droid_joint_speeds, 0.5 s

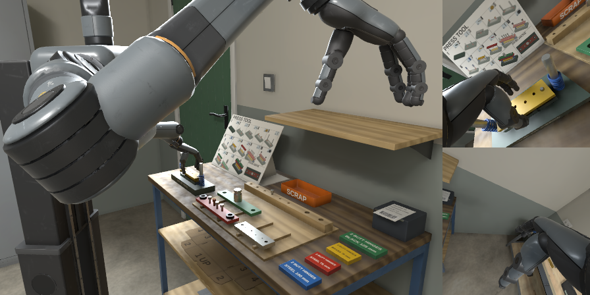R joints 45 72 -12 123 70 -98 48, 544 -267 528, 0 0 -100, 100 0 0, 96, tips 17 -13 122, 29 106 123, 6 107 125, -18 107 121. L joints -46 27 44 94 63 -44 -20, 108 705 77, 0 0 -100, -81 -59 0, 60, tips 17 -8 124, 27 -85 125, 6 -85 125, -16 -86 121. Torso joints 791. Base. Camera 390 -766 590, -9 96 -27, 100 9 -3

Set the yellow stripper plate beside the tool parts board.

[0.00, 0.00, 0.00, 0.00, 0.00, 0.00, 0.00, 0.00, 0.000, 0.000, 0.000, 0.000, 0.000, 0.000, 0.000, 0.000, 0.000, 0.000, 0.000, 0.000, 0.04, 0.00, -0.03, -0.07, 0.00, 0.04, -0.05, 0.64, 0.000, -0.028, 0.000, -0.003, 0.026, 0.000, 0.000, 0.030, 0.000, 0.003, 0.026, 0.000, 0.000, 0.000, 0.000, 0.000]
